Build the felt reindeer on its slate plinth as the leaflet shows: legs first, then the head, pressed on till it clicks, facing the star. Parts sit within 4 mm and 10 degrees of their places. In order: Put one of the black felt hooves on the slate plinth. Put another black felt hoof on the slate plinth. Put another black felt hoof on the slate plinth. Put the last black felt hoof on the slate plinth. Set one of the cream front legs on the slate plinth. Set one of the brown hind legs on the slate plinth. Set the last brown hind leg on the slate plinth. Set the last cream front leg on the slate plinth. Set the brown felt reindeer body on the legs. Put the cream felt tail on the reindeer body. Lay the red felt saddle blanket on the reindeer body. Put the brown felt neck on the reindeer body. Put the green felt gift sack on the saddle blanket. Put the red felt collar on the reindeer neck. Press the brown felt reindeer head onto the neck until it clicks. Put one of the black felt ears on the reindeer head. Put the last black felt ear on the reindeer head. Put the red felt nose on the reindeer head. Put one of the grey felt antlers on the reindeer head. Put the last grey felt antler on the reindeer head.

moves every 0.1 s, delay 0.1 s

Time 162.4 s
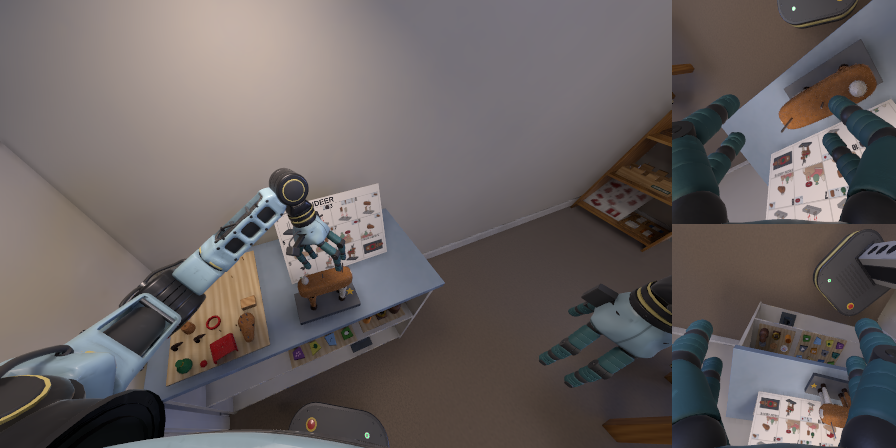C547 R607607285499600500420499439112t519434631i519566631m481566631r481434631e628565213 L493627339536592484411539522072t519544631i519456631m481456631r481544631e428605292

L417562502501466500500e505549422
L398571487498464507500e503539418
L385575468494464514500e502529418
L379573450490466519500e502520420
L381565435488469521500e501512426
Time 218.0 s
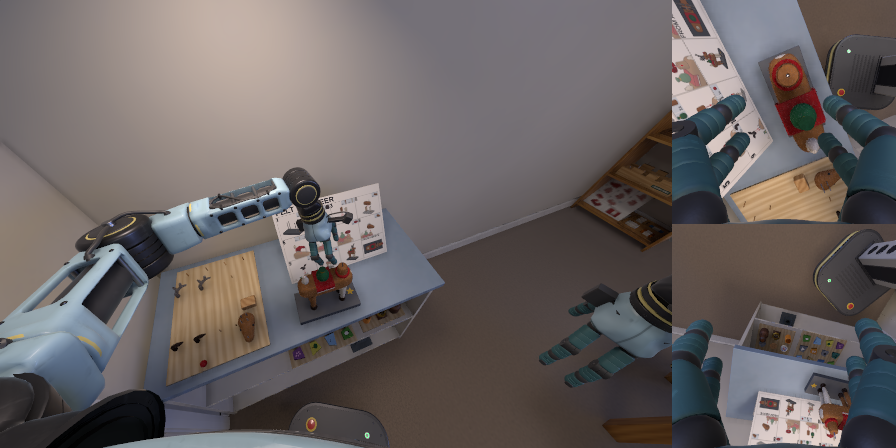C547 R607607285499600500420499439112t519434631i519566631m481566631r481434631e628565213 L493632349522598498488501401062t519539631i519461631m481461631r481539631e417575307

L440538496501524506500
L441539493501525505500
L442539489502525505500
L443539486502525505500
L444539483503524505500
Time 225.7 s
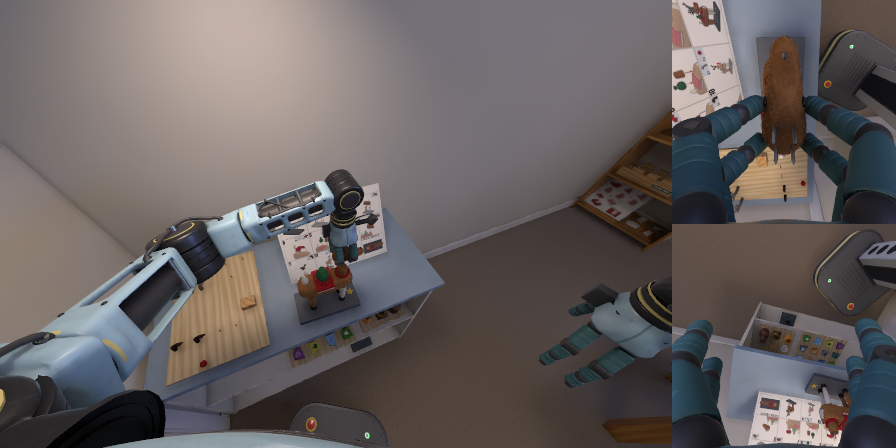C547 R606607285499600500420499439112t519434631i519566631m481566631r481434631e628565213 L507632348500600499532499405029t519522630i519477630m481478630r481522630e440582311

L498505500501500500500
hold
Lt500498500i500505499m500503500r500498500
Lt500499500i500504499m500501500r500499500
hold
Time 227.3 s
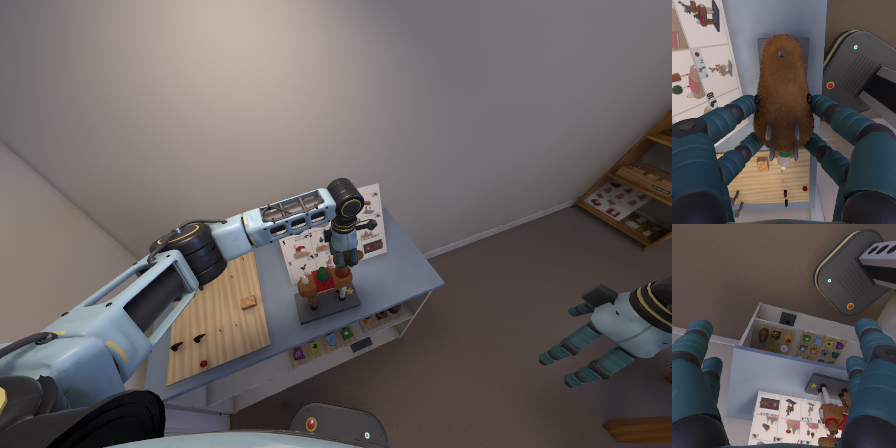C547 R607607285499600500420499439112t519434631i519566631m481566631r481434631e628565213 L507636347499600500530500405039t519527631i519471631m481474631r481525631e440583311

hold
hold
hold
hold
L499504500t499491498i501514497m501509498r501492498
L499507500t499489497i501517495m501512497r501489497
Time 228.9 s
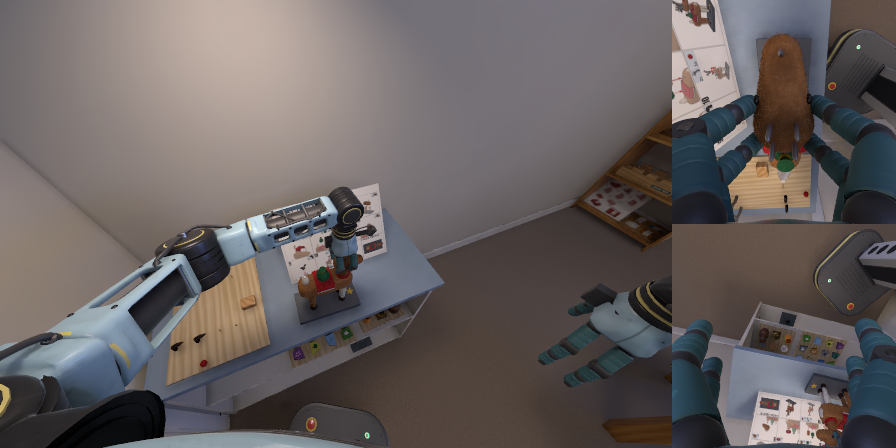C547 R606607285499600500420499439112t519434631i519566631m481566631r481434631e628565213 L507642348498600500530500405039t519527631i519472631m481475631r481524630e441585310

hold
L498500499
L498498499
L498496499
L498494498
Lt500489497i501517495m501512496r501489497
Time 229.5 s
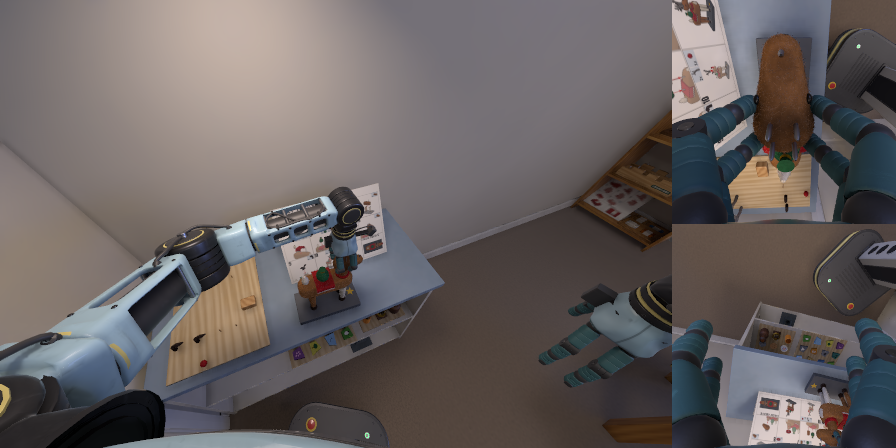C547 R607607285499600500420499439112t519434631i519566631m481566631r481434631e628565213 L507641348498600500530500405039t519527631i519472631m481475631r481524630e441584310

Lt500491498i501514497m501510497r501492498
L499498499i501515497m501510497r501492498
Lt499491498i501515496m501510497r501492498
Li501516496m501510497r501492498
hold
hold
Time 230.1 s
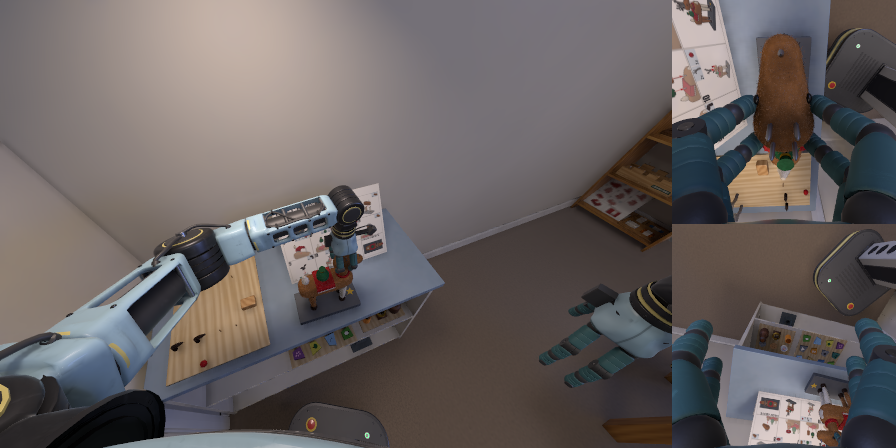C547 R607607285499600500420499439112t519434631i519566631m481566631r481434631e628565213 L507641347498600500530500405039t519527631i519472631m481475630r481524631e441584310

L499501499
L500502498500500499500
L500503498
hold
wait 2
Lt499489497i501517495m501512497r501490497
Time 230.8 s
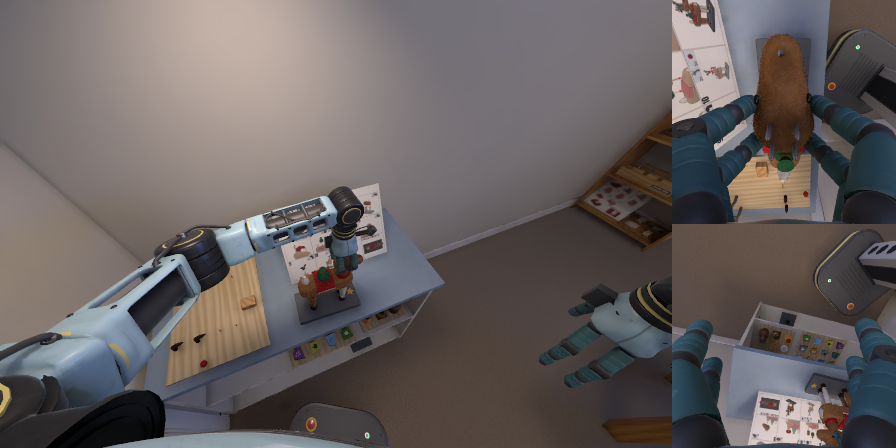C547 R607607285499600500420499439112t519434631i519566631m481566631r481434631e628565213 L507641347499600500530500405039t519527631i519472631m481475630r481524630e441585310

Lt499488497i501519495m501514496r501488497
Lt500493498i501512497m501508498r501493498
Lt500499500i500502500m500501500r500499500
Lt500502500i500498500m500498500r500502500
Lt500504500i500496500m500496500r500504500
Lt500508500i500493500m500492500r500510500
Lt500509500i500490500m500489500r500512500
Lt500506500i500494500m500492500r500509500
Li500498500
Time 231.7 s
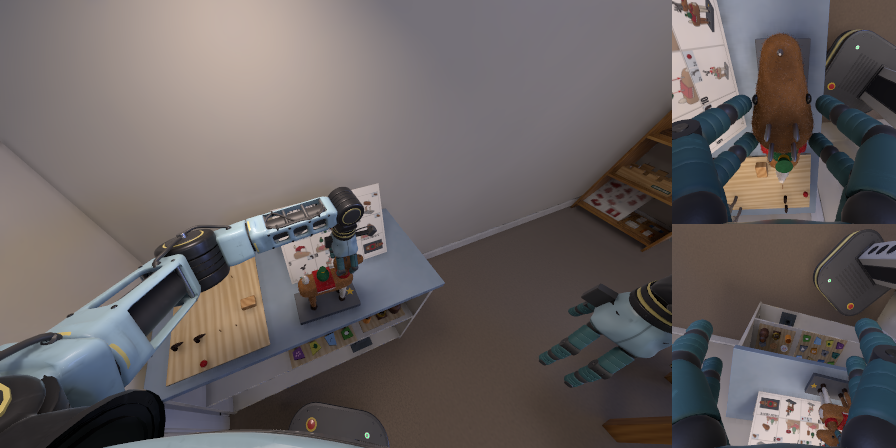C547 R607607285499600500420499439112t519434631i519566631m481566631r481434631e628565213 L507642347499600500530500405059t519537631i519462631m481464631r481536631e441585310

L498495499i500501500
L498486499
L498476499
L499470499
L499472500
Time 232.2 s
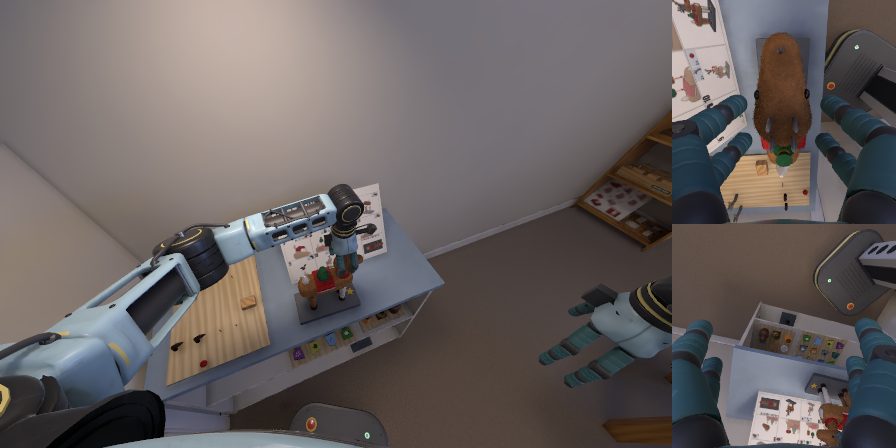C547 R607607285499600500420499439112t519434631i519566631m481566631r481434631e628565213 L507637347499600500530500405058t519537631i519462631m481463631r481537630e440583310

L499481499
L499490499
Lr500500501
hold
hold
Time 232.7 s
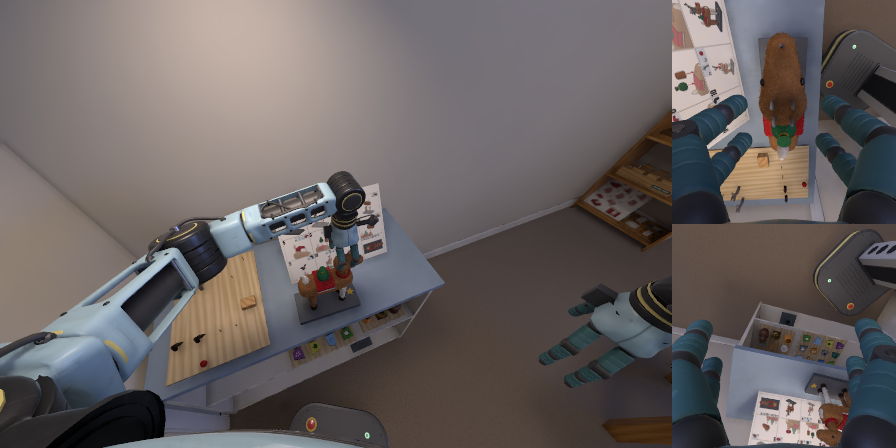C547 R607607285499600500420499439112t519434631i519566631m481566631r481434631e628565213 L507631347499600500530500405058t519537631i519462631m481463631r481537631e440581311

L498488499500501500500t500496500i500504500m500504501r500496500
L495480498500503499500t500488500i500512500m500512501r500488500
L480483493500514497500t500488500i500512500r500488500e476493500
L462496487499527495500t500488500i500512500m500512500r500488500e455498493
L447511483498538492500t500498499i500502499m500503499r500497499
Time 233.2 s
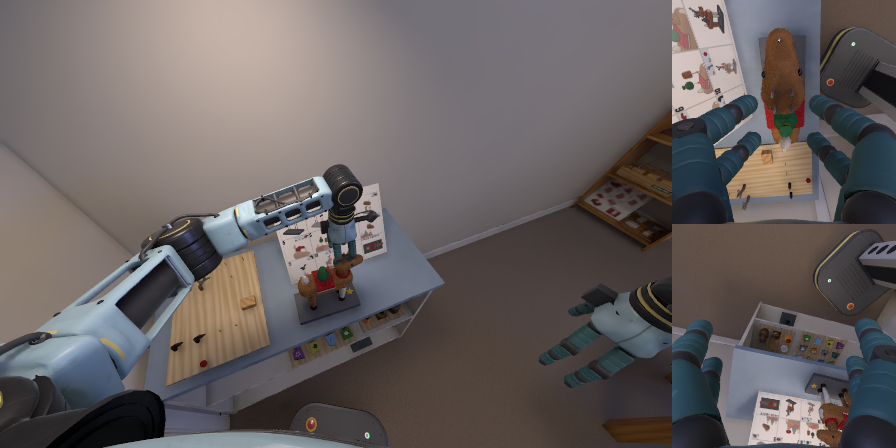C547 R606607285499600500420499439112t519434631i519566631m481566631r481434631e627565213 L503627346501600500519500402035t519525631i519474631m481474631r481526631e434580311

L439521481497544491500t500494499i500509498m500509498r500491498
L437526480496546491500t500496500i500505500m500505500r500495500
L437528479496547491500i500504500
L437529479495547492500t500499500m500501500r500499500
L437529479495547492500t500494498i500509497m500509497r500491497
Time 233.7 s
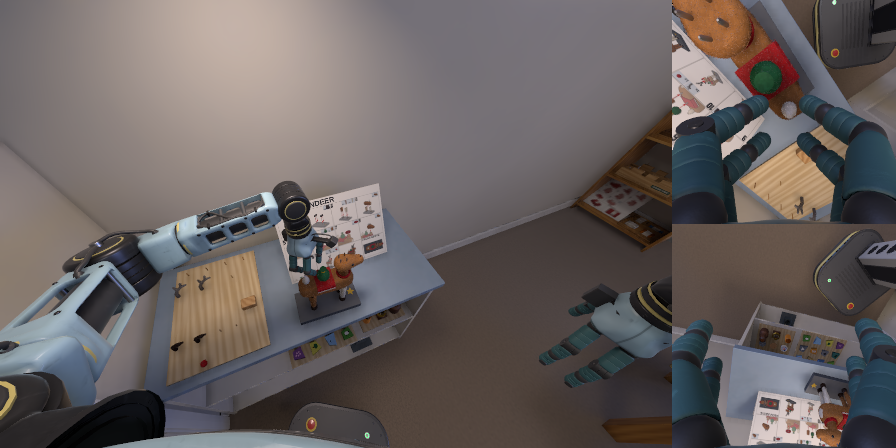C547 R607607285499600500420499439112t519434631i519566631m481566631r481434631e628565213 L480636338511599492459498409023t519519631i519480631m481481631r481520631e410581300

L437529480494547493500t500498499i500503499m500504499r500496499
L437529480493547493500t500495499i500508498m500508498r500492498
L437529480492547494500t500503502i500497502m500496502r500504502
L438529480491547495500i500496502
L438529480491547497500t500503501
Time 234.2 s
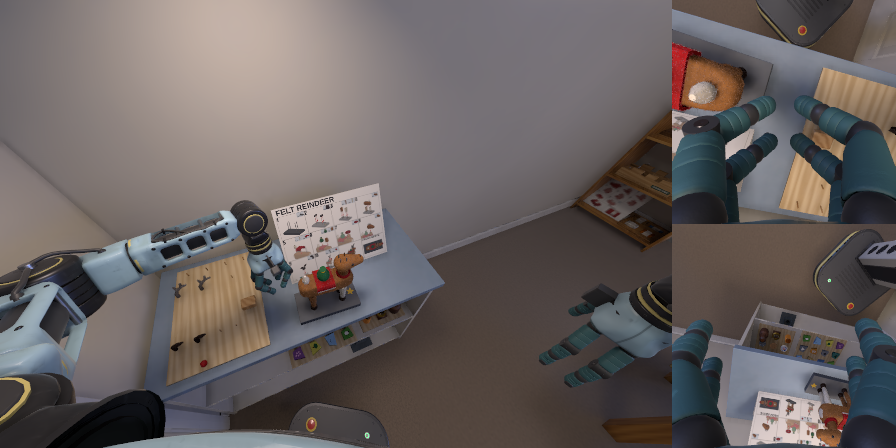C547 R607607285499600500420499439112t519434631i519566631m481566631r481434631e628565213 L456648330510597476413497451018t519518631i519483630m481484631r481516631e398579290

L439528480491547498500
L439528480490547499500e493497493
L440528480490547500500e494497494
L439529480490547502500
L440529480491547503500
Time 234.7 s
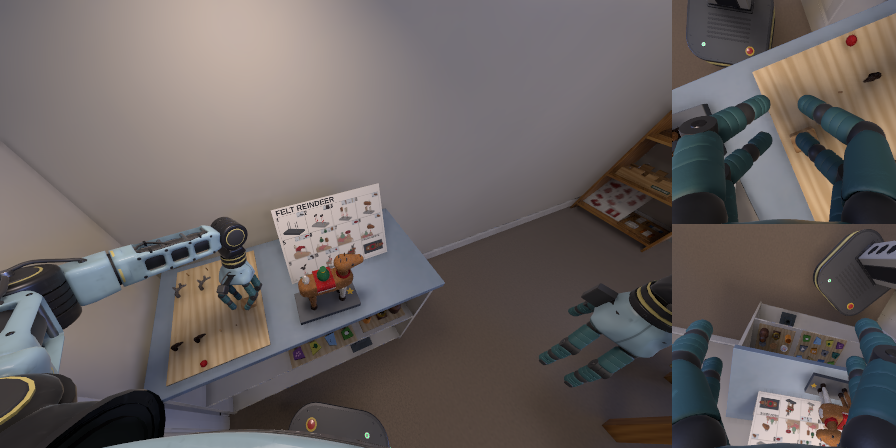C547 R607607285499600500420499439112t519434631i519566631m481566631r481434631e628565213 L429660321490592462402497519021t519519631i519481631m481482631r481519631e394578286

L440528480491547504500
L440528479492547505500
L440528479492547506500
L441529479493547507500
L441529479493547507500
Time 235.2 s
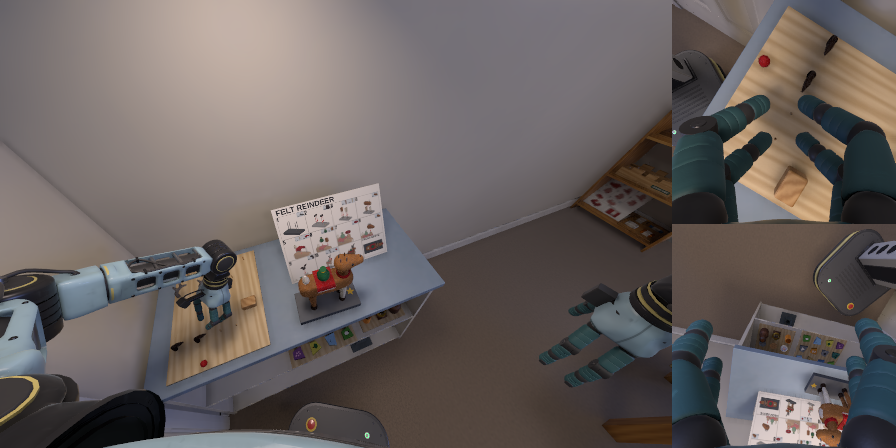C547 R607607285499600500420499439112t519434631i519566631m481566631r481434631e628565213 L407670314464587465428498569021t519519631i519481631m481481631r481519631e391578282

L445529480493545507500
L457529484495535505500
L474528490497522503500
L487521495499511502500
L496512498
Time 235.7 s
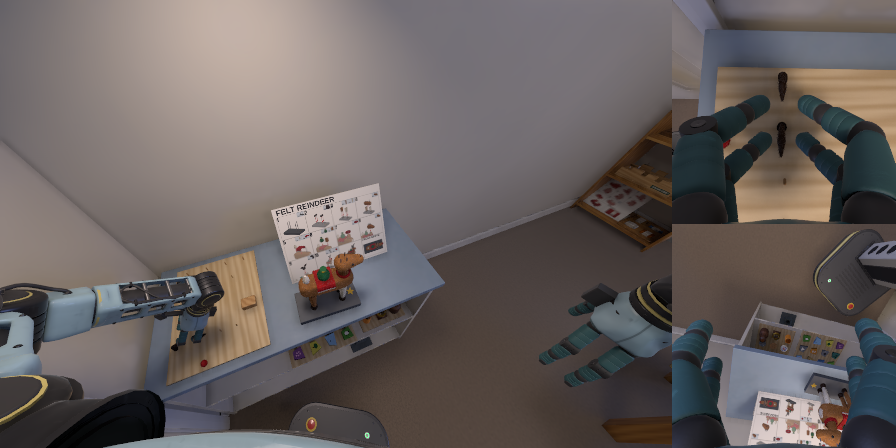C547 R607607286499600500420499439112t519434631i519566631m481566631r481434631e629565213 L392681309447582479464501593021t519519631i519481631m481481631r481519631e390580279

hold
hold
hold
hold
hold
hold
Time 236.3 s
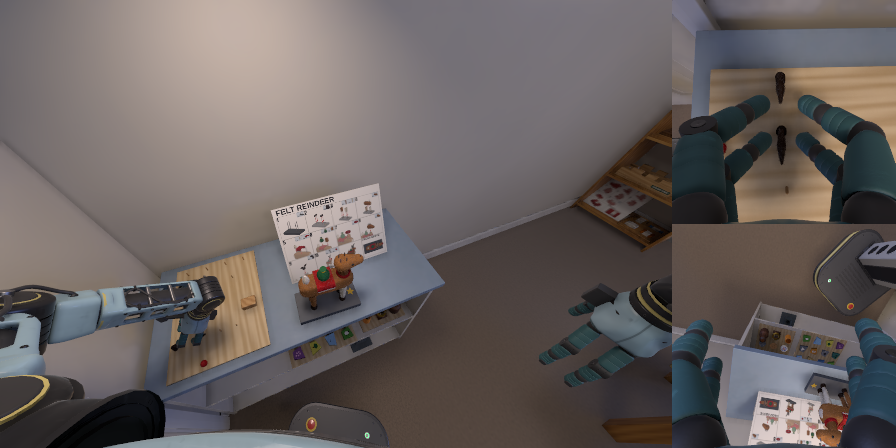C547 R607607286499600500420499439112t519434631i519566631m481566631r481434631e629565213 L391682309446582480465500594021t519519631i519481631m481481631r481519631e391581279

L501500500
hold
hold
L501499499
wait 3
L500507498500499499500
L501513497500497499500
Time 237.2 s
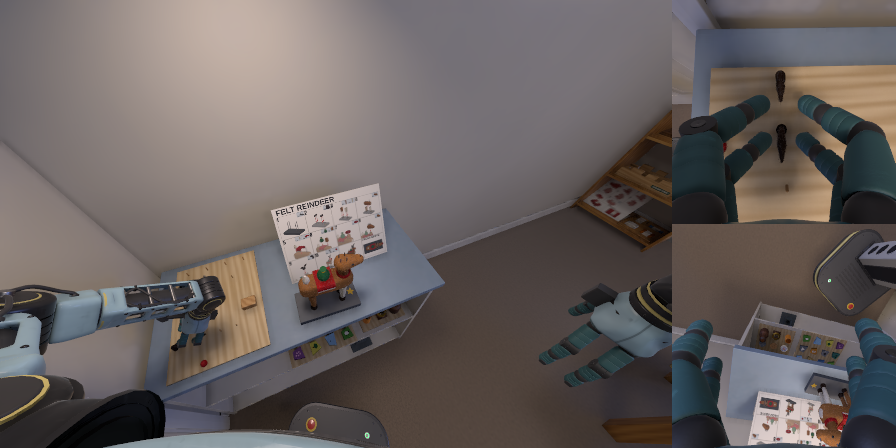C547 R607607286499600500420499439112t519434631i519566631m481566631r481434631e629565213 L392683309446582480465500594021t519519631i519481631m481481631r481519631e391581279

L501518497
L501518498
L500513499
L500508499
hold
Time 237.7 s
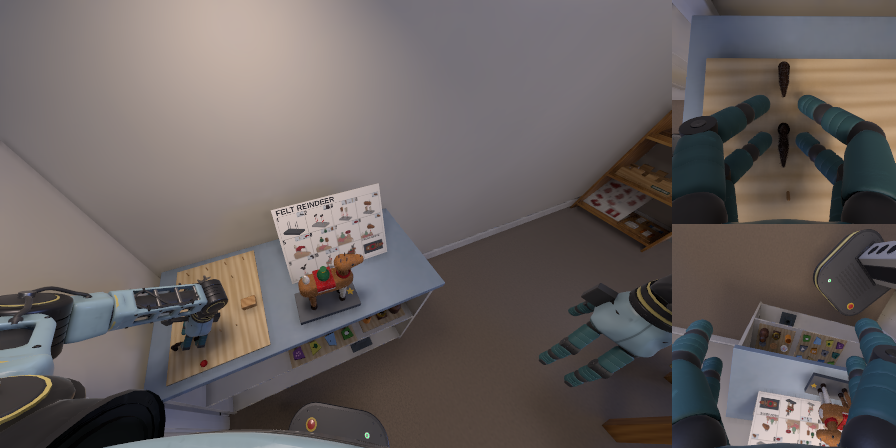C547 R607607286499600500420499439112t519434631i519566631m481566631r481434631e629565213 L392689308447582478462501593021t519519631i519481631m481481631r481519631e393585280

hold
hold
Lt500495500i500505500m500506500r500494500
hold
Lt500495500i500505500m500506500r500494500
Lt500495500i500505500m500506500r500494500
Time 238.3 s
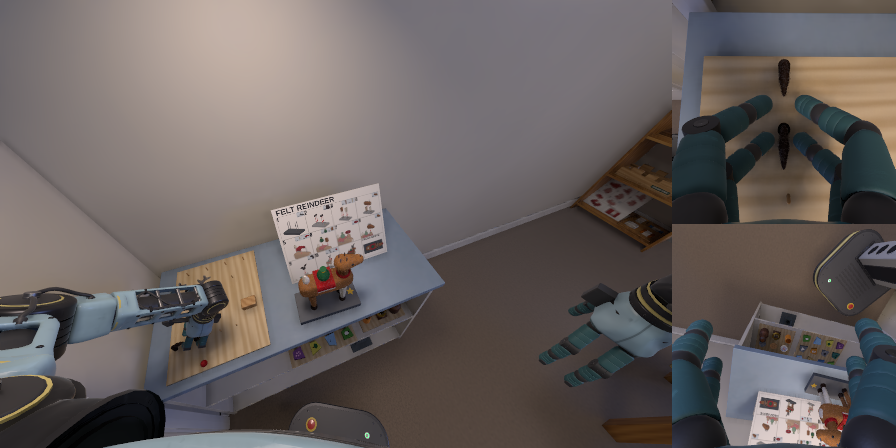C547 R607607286499600500420499439112t519434631i519566631m481566631r481434631e629565213 L392689308447582478462500593014t519514631i519485631m481486631r481514631e393585280

L500499499t500495500i500505500m500506500r500494500
Lt500495500i500505500m500506500r500494500
Lt500495500i500505500m500501499r500499499
Lt500495500i500505500
L500498499i500505500
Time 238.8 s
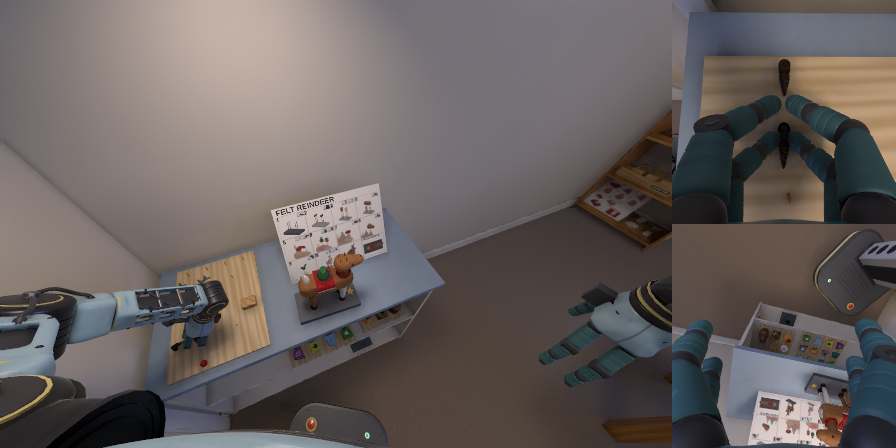C547 R607607286499600500420499439112t519434631i519566631m481566631r481434631e629565213 L392689308447582478463500593000t519507631i519491631m481489632r481511632e393585280

L500489499t500498499i500503499m500507498r500493498
L502477500500501500500i500503498
L510464502500504500500t500498498i500504497m500508498r500492498
L522457505500509500500i500504498
L537457510500515500500e495484504
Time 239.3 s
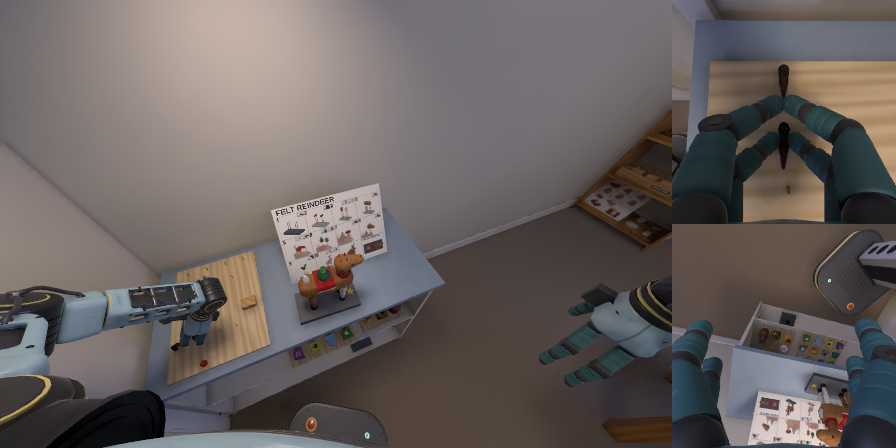C547 R607607286499600500420499439112t519434631i519566631m481566631r481434631e629565213 L394682309447582480465500594000t519506631i519493631m481490632r481510632e390580278

L549461513500520500500i500503499
L557465516500523499500
L561467517500524499500
L562468517500525499500
L562468517500525500500
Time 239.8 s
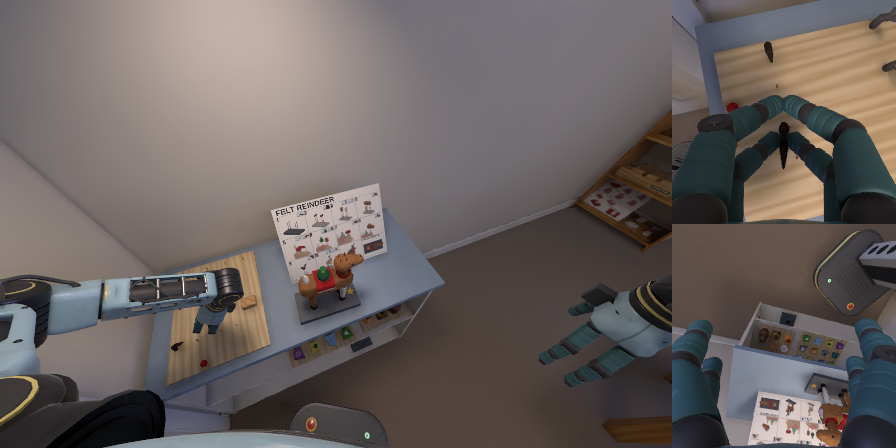C547 R607607286499600500420499439112t519434631i519566631m481566631r481434631e628564213 L413667315444583495491500600000t519506630i519493631m481491632r481510632e392578283

L561468517500525500500
L562468517500525499500
L562468517500525499500
L562468517499525499500
L561468517499525500500
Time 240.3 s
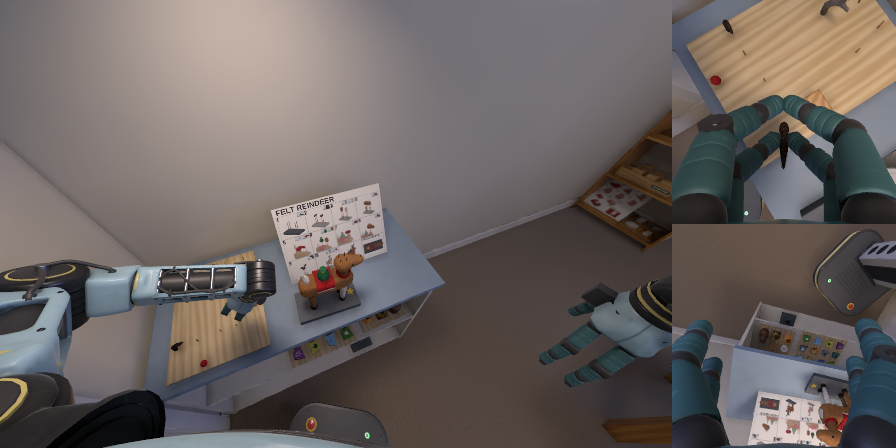C547 R607607286499600500420499439112t519434631i519566631m481566631r481434631e628565213 L437654323447583514525500597000t519506630i519493631m481491632r481509632e401581292

L561468517500525500500
L560468517500525499500
L560468517500525499500
L560468518499525499500
L560467518499525499500e538486526
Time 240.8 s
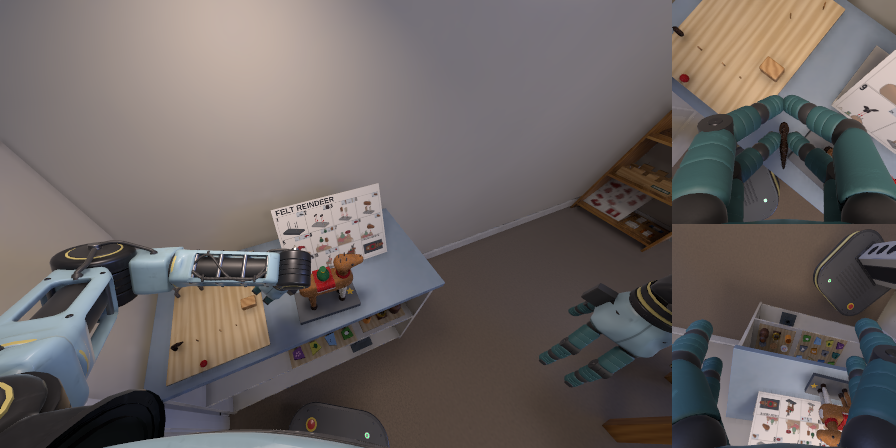C547 R607607285499600500420499439112t519434631i519566631m481566631r481434631e628565213 L461642331455584530556500583000t519506630i519493631m481491632r481509632e414581303

L560467518499525499500e540475528
L560467517500525499500e541464528
L560468517500525499500e540464524
L559468517499525499500e540461520
L559468517499525499500e538466515
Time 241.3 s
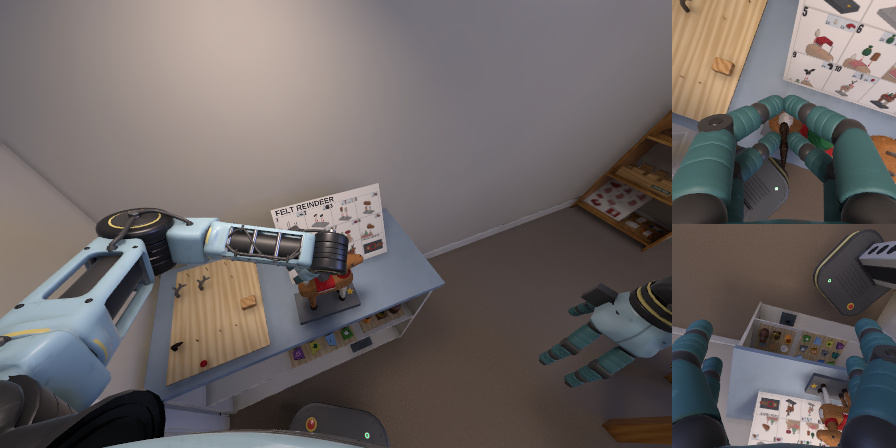C547 R607607285499600500420499439112t519434631i519566631m481566631r481434631e628565213 L486630339468585542580501559000t519506630i519493631m481491632r481509632e430569313

L556469517499524499500
L546479514499520499500
L533489510500514499500
L518497505500508499500
hold
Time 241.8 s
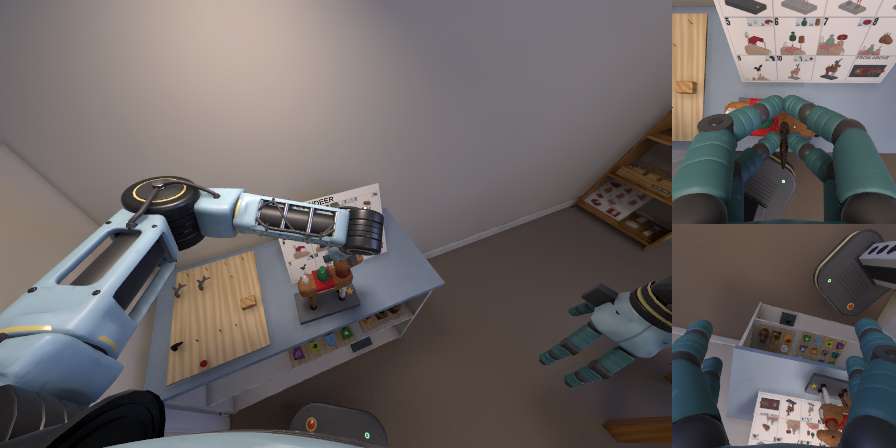C547 R606607285499600500420499439112t519434631i519566631m481566631r481434631e628565213 L505621345480585548593502536000t519506630i519493631m481491632r481509632e440562316

hold
L499500499500501499500
L499500499
hold
hold
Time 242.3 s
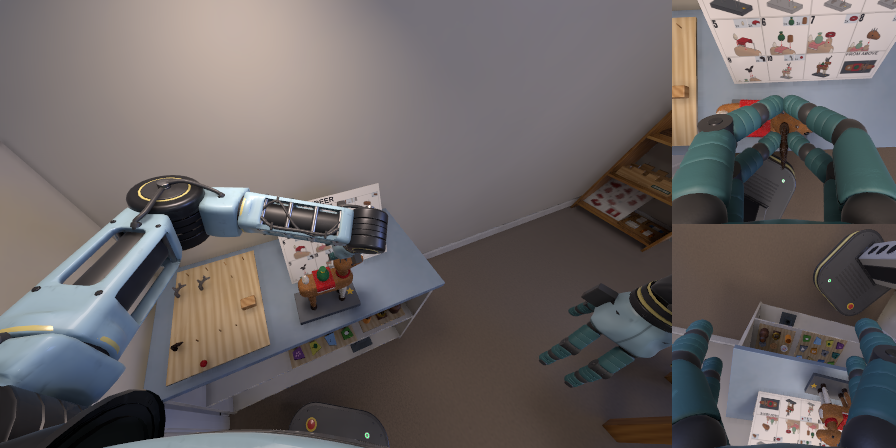C547 R607607285499600500420499439112t519434631i519566631m481566631r481434631e628565213 L506621345482585549594501533000t519506630i519493631m481491632r481510632e441562316

hold
hold
hold
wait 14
L497503500499499499500
L495506501498497498500
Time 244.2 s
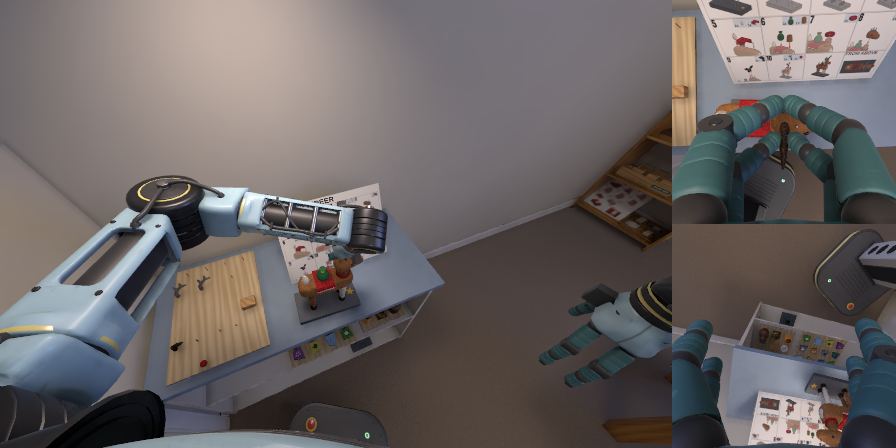C547 R607607285499600500420499439112t519434631i519566631m481566631r481434631e628565213 L506621345482585549594501533000t519506630i519493631m481491632r481510632e441562316

L495509501
L496510500
L498511499
L499511499
L499511499
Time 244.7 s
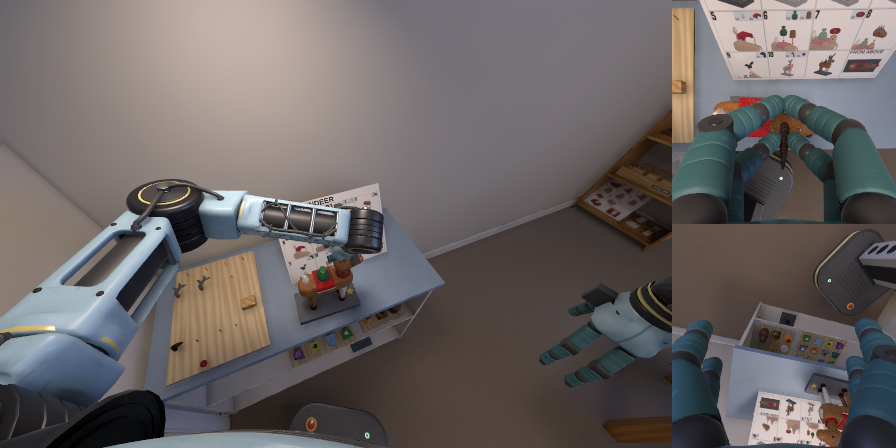C547 R607607285499600500420499439112t519434631i519566631m481566631r481434631e628565213 L505625346482587547593500536000t519506630i519493631m481491632r481510632e440564316

L499511500
L499508499
L499505499
hold
hold
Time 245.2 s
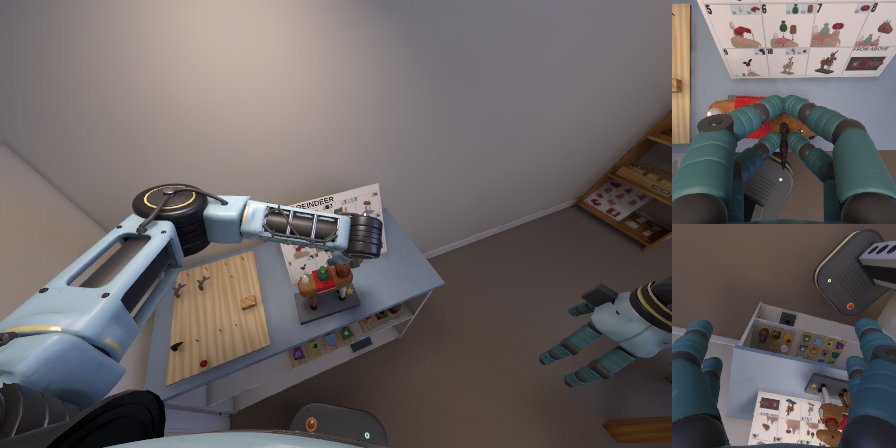C547 R607607285499600500420499439112t519434631i519566631m481566631r481434631e628565213 L506628346482587547593500536000t519506630i519493631m481491632r481509632e440566316

hold
hold
hold
L498500499
hold
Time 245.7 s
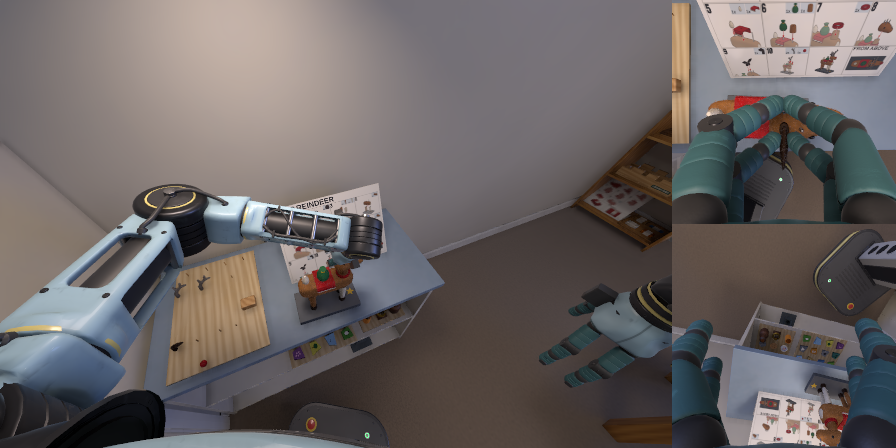C547 R607607285499600500420499439112t519434631i519566631m481566631r481434631e628565213 L506628346482587547593500536000t519506630i519493631m481491632r481509632e440566316

hold
hold
hold
hold
hold
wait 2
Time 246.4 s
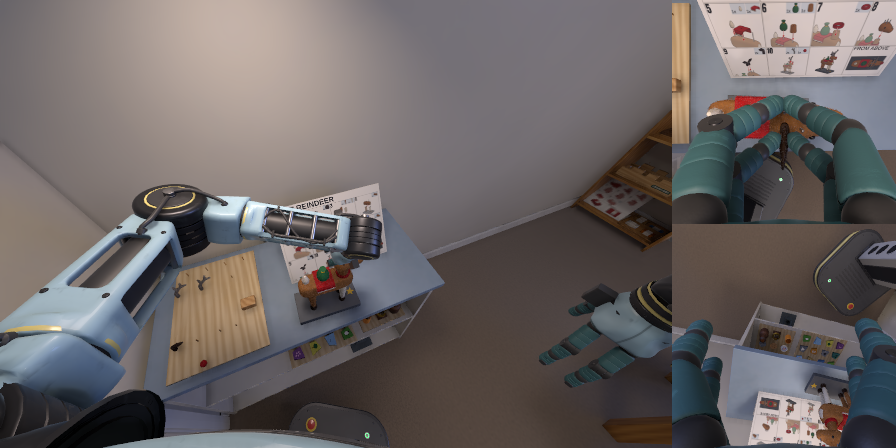C547 R607607285499600500420499439112t519434631i519566631m481566631r481434631e628565213 L505628346482587547593500536000t519506630i519493631m481491632r481509632e440566316

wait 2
Lt500499500i500502499m500505498r500495498
Lt500504501i500497500m500499499r500500499
Lt500509500i500492500m500494499r500506499
Lt500510500i500491500m500493499r500507499
Lm500493500r500507500
Lm500496500r500504500
hold
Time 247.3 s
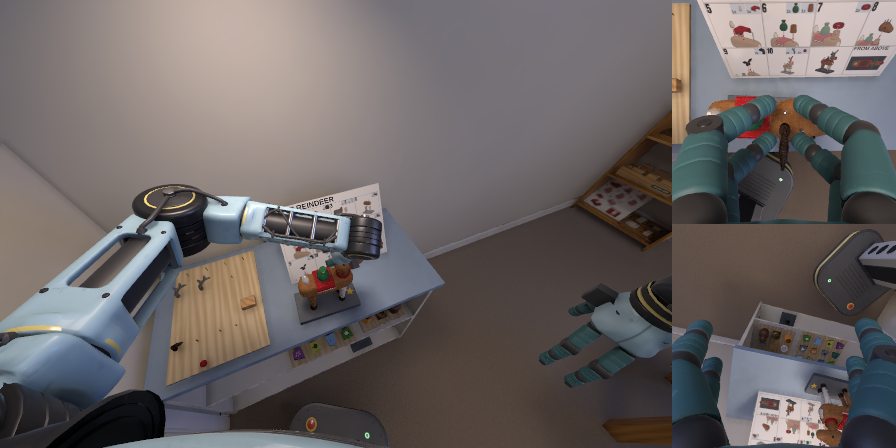C547 R607607285499600500420499439112t519434631i519566631m481566631r481434631e628565213 L505628346482587547593500536016t519516631i519484631m481484631r481516631e440566316

hold
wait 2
Le503485502
Le509469504
Le511458504
Le516456502
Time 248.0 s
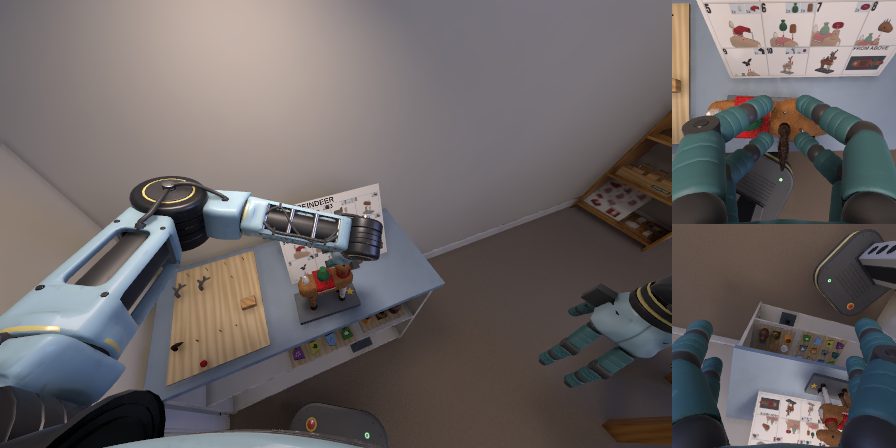C547 R607607285499600500420499439112t519434631i519566631m481566631r481434631e628565213 L506628346482586547594500535017t519517631i519483631m481483631r481517631e442559317

Re500499502 Le514460500
hold
hold
hold
hold
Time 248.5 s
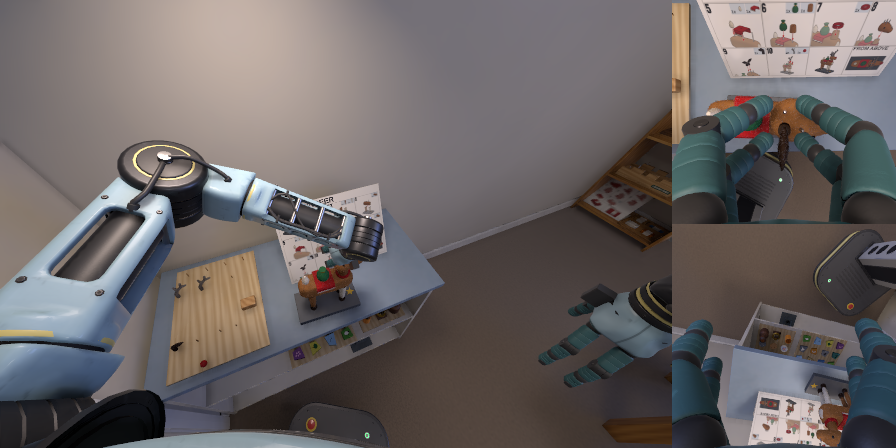C547 R606607285499600500420499439112t519434631i519566631m481566631r481434631e628565213 L505629346482587547593500536017t519517631i519483631m481483631r481517631e445549317

hold
L499497499t500502500i500498500m500499500r500501500
L500487496m500498500r500502500
L498477493500499500500
L487473490499495500500r500501500
L472477489499490499500i500499500
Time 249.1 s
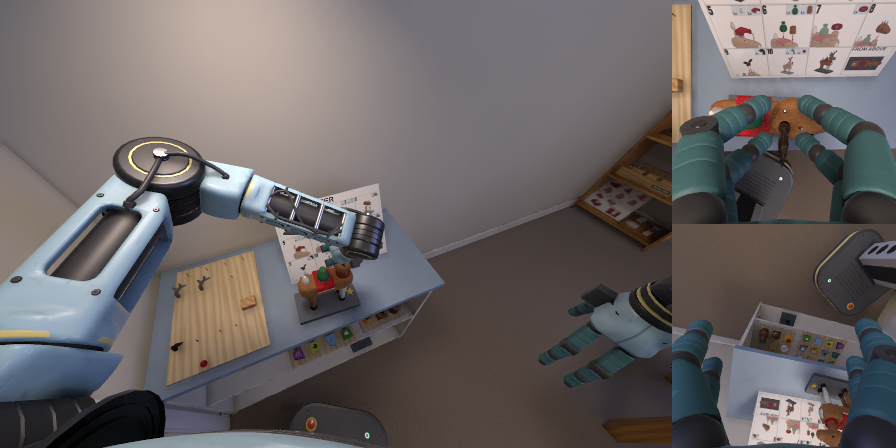C547 R607607285499600500420499439112t519434631i519566631m481566631r481434631e628565213 L505625345482587547593500536021t519519631i519482631m481481631r481519631e444546316

L455493490499485499500e470493497
L442510492499481499500e465501496
L434523494499478500500e462507495
L431529494498477500500e461512493
L431530493499477500500e460512491
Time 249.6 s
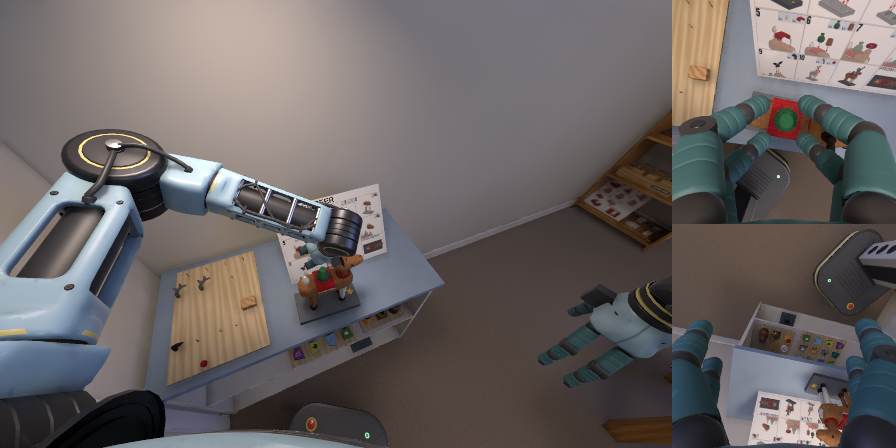C547 R607608285499600500420499439112t519434631i519566631m481566631r481434631e628565213 L487625342474587541583499555022t519519631i519481631m481481631r481519631e430546315

L431531492499477500500
L431531490499477500500
L431531488499477500500
L432531487499477499500e457518479
Re501501501 L432531485499477499500e456523475
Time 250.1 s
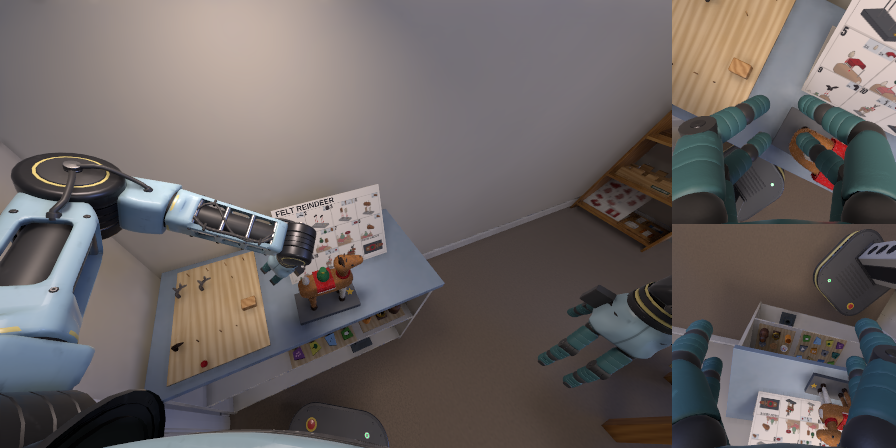C547 R607608285499600500420499439112t519434631i519566631m481566631r481434631e628565213 L460638338463588530562500578022t519519631i519481631m481481631r481519631e413552308

L433531483499477499500e457524471
L433531482499477500500e459525468
L433531480499477500500e462521466
L434531478499477500500
L435531476500477499500e468515463
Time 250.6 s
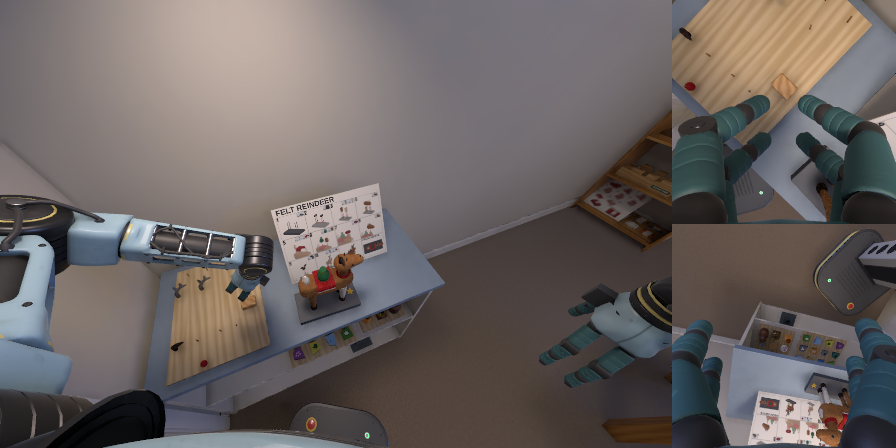C547 R607607285499600500420499439112t519434631i519566631m481566631r481434631e628565213 L432651330457589514532501595022t519519631i519481631m481481631r481519631e397560296

L436531474500477499500e471512463
L436531473500477499500
L437530471500477499500
L438530470500477499500
L438530468500477499500
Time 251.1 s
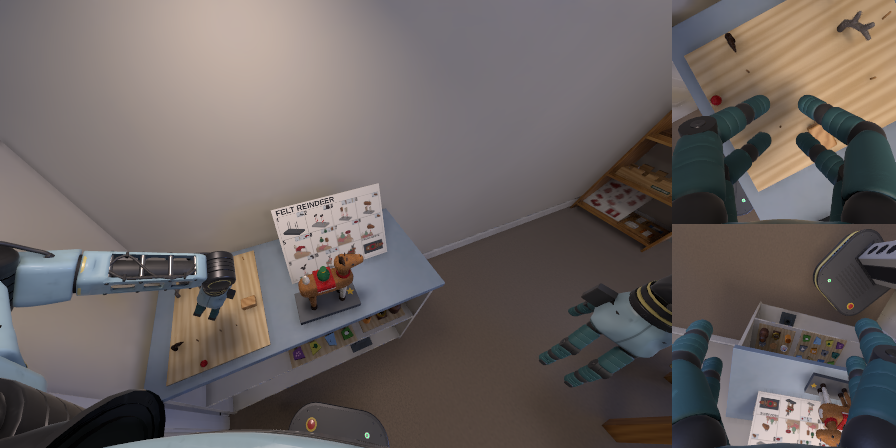C547 R607607285499600500420499439112t519434631i519566631m481566631r481434631e629565213 L409662321456590501504500600022t519519631i519481631m481481631r481519631e387563282

L439530466500477500500
L440530465500478500500
L440529465500478499500
L443529467501479499500
L456529474501483499500
